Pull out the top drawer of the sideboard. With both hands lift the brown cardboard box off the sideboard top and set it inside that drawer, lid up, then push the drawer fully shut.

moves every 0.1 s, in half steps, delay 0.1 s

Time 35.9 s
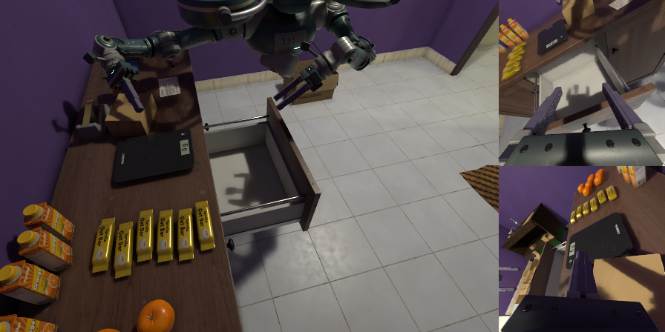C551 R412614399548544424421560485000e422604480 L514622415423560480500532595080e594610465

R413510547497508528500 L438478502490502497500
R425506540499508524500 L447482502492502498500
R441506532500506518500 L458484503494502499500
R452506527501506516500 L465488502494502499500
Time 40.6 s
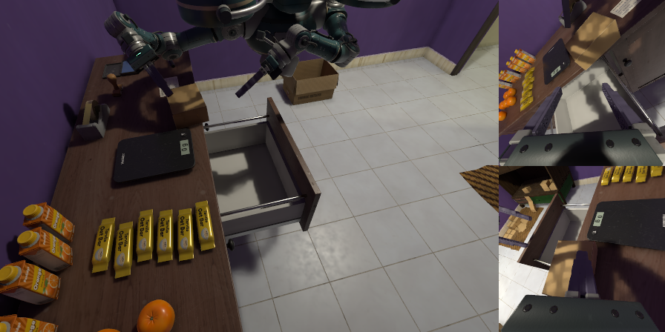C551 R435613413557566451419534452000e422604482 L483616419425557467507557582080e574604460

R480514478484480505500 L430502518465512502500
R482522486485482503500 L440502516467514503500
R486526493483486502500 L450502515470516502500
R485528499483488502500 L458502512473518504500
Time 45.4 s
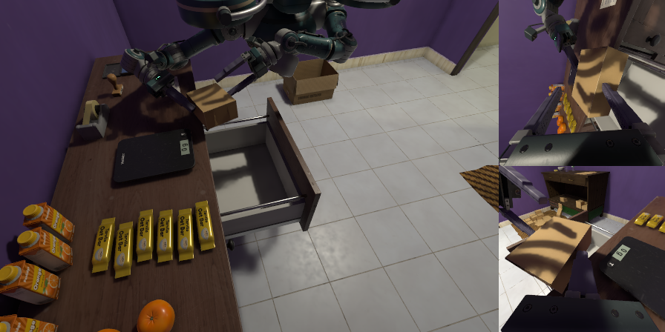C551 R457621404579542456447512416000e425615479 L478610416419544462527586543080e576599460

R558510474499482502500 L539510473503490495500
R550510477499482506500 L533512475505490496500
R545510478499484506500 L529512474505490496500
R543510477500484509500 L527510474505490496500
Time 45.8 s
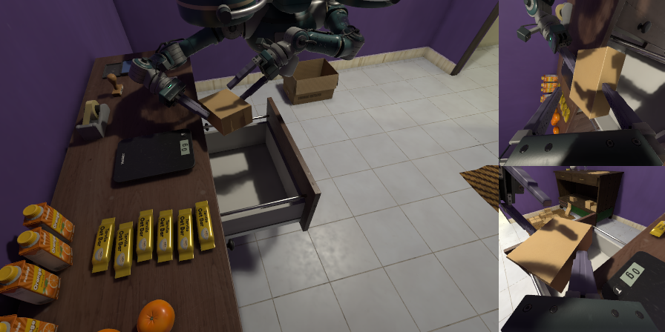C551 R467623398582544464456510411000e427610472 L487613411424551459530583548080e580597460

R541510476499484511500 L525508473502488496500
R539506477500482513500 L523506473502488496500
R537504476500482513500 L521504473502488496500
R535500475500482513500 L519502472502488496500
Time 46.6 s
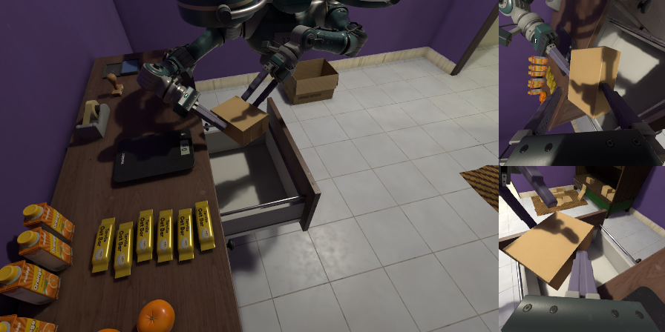C551 R480624387578559480474501404000e442605450 L497615403435560453528576558080e580594460

R533492475499482520500 L516494470502484496500
R528494481500486518500 L511494474501488498500
R523496487500488513500 L508496480500490500500
R513498496501492507500
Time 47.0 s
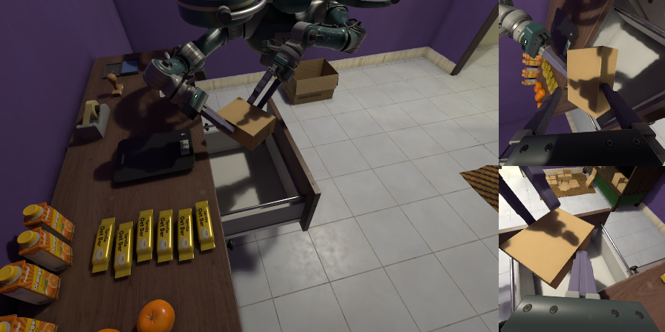C551 R485622381571569486483497401000e452596442 L500614398441564450526573563080e578591459

hold
R503500506502498501500
hold
L497498492
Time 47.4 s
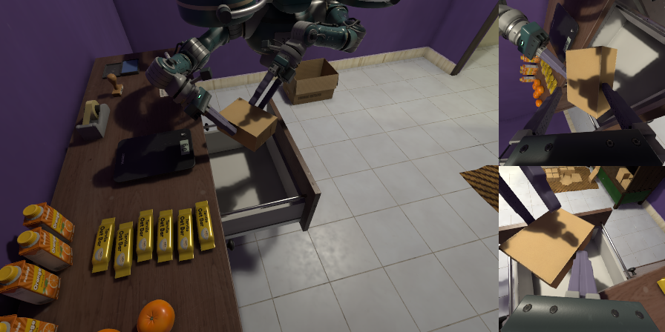C551 R486622381569571487485496401000e453595441 L500614398442564450525573564080e578591459

R503502504
hold
hold
hold
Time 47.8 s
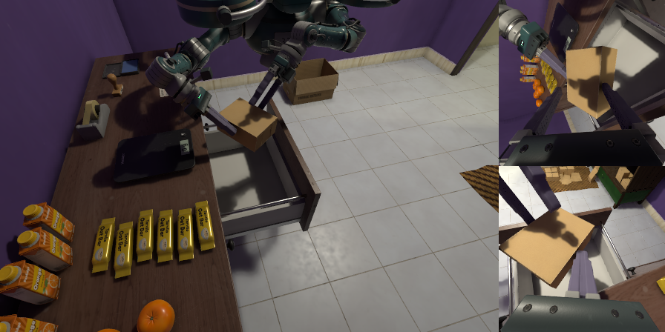C551 R486622380569571487485496401000e454595441 L501614398442564450525573564080e578591459

R503504506e502504496 L497502494e502502501
R503516506e502516496 L497514494e502514501
R503534506e501534498 L497530494e502534501
R503550506e497546501 L497546494e502548501
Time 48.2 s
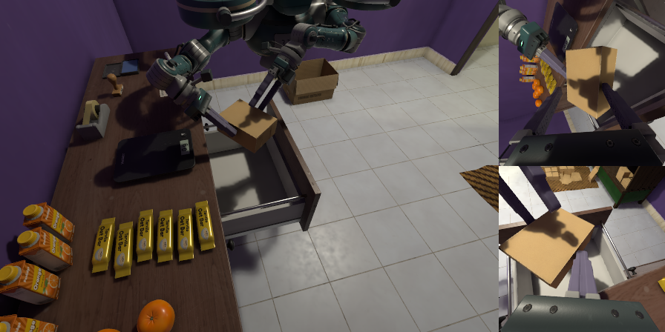C551 R486625380569571487485496401000e454598441 L501617398442564450525573564080e578594459

R503554506e498550499 L497552494e501554498
R503552506e501548498 L497550494e501552498
R504534505e501532498 L497530494e501536498
R504532505e501530498 L497528494e500532500
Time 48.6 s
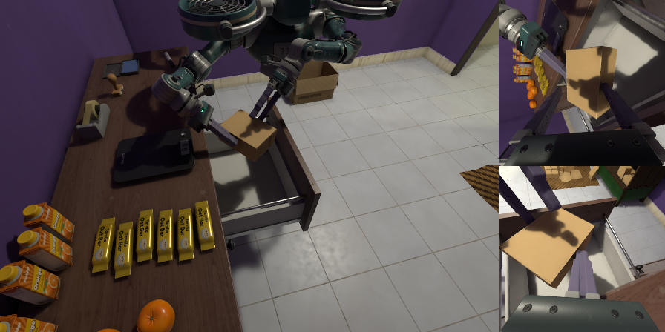C551 R486635381569571487485496401000e453607441 L501627398442564450525573564080e579603459

R502534505e501534498 L497530492e498538499
R503530506e501530498 L497528494e499532502
R503526506e501526498 L496524495e498528499
R504524505e501526498 L497520494e500526500
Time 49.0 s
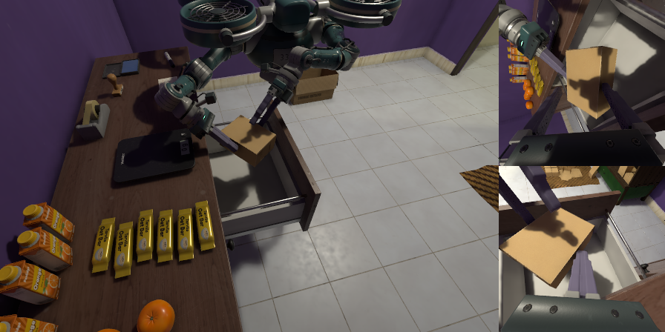C551 R486640381569571487485496401000e453613441 L501632398442564450525573564080e579608459

Re504518497 L497512494e497522501
hold
hold
hold
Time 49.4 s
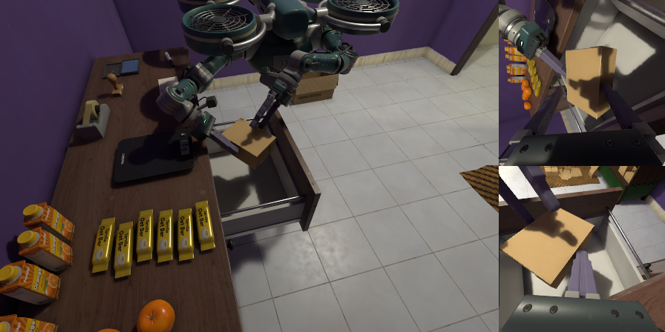C551 R486642381569571487485496401000e454615441 L501634398442564450525573564080e578611459

hold
hold
R501508507500492504500 L491510495496496503500
R501512507496488512500 L488522498496494500500
R501516507493484519500 L482534500496492498500
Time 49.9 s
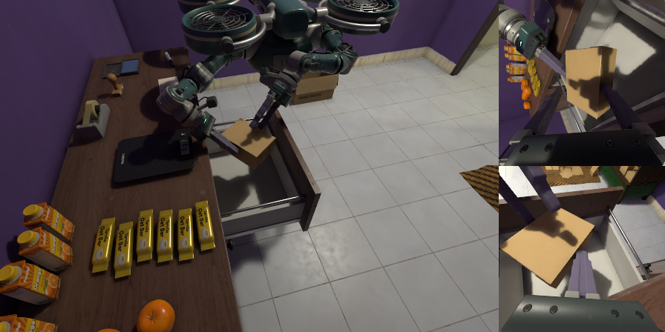C551 R486643381567573488488494401000e454614441 L500636398443565449525573564080e578611459

R501520507491482522500 L481540502497490496500
R502526510491480522500 L481544502498486495500
R503530511493478523500 L481546502500482496500
R503534511493476523500 L481544502504478497500
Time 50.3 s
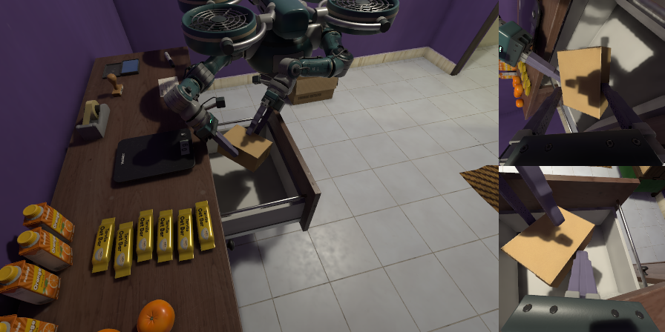C551 R486647381556582489501486401000e455615441 L497645400451568446523570567080e574614459

R507538513495476522500 L482546504506474497500
R510544516498476521500 L486546506508472497500
R510548519501474523500 L487550507510472498500
R513562523502472521500 L493558510510474498500e465518507
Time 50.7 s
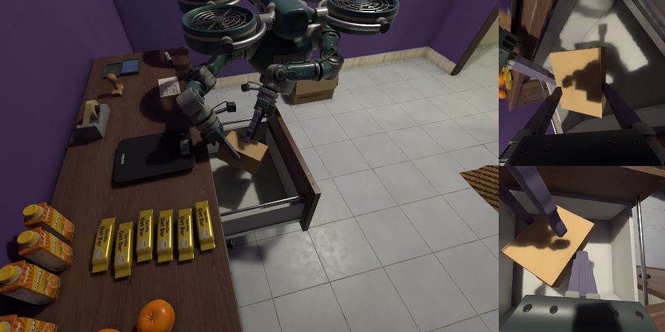C551 R487654383545589493519483403000e457617440 L494655402462574444512564576080e566617460

R513572523506472519500 L497566510509476500500e474522507
R513580523506474514500 L502568510508482502500e484530505
R510574521506478510500 L503562506507488504500e497528505
R505564516505480507500 L504550500503492504500
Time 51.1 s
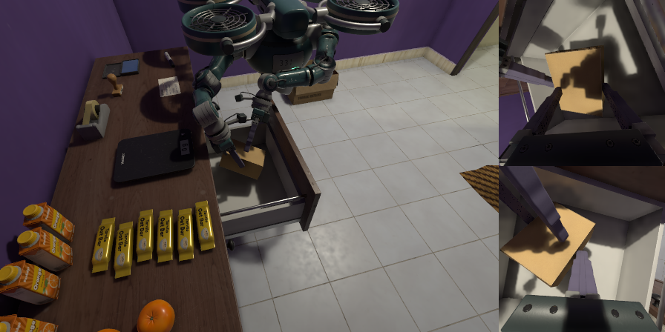C551 R490668386536593501536487408000e461622439 L493668406469578446503557582080e562622461

R501550512503484506500 L505534496501494503500
R501536507504488505500 L504522493499496502500
R502532510503490504500 L505518494
R502528510504492502500 L506514492497498501500
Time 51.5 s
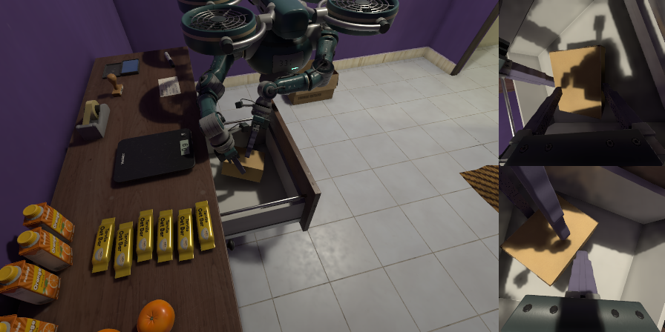C551 R490675386533594504544489411000e464623438 L493674407469579448500555584080e562625462

R500526509504492502500 L505512491499498502500
R499524506504492502500 L504510488
R500522504 L503508490497496501500
R499516506504496502500 L503506490
